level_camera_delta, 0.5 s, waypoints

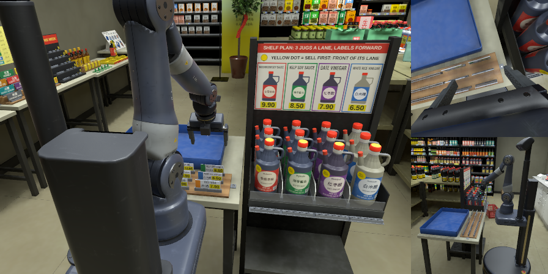R 4 445 883, 7 93 36, 99 -1 -17, 110. Base. Camera 642, -1 44 90, 100 2 0

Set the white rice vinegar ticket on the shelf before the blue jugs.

R501621503500501500500
